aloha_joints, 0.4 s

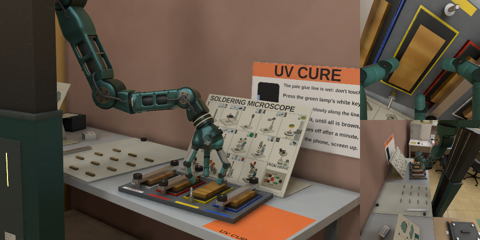R joints 81 21 78 -10 -59 -165, 144 -483 62, 0 0 -100, 7 100 0, 73, tips 0 -45 153, 39 22 152, -39 22 152. Torso joints 762. Base. Camera -1015 -1041 467, 86 48 -18, 49 -87 2
[1.406, 0.359, 1.360, -0.171, -1.038, -2.872, 0.49, 0.000, -0.045, 0.153, 0.039, 0.022, 0.152, -0.039, 0.022, 0.152, 0.762, 0.000, 0.000, 0.000]

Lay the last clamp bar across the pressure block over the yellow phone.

[1.237, 0.255, 1.649, -0.139, -1.225, -2.928, 0.32, 0.000, -0.034, 0.153, 0.026, 0.015, 0.152, -0.026, 0.015, 0.152, 0.762, 0.000, 0.000, 0.000]
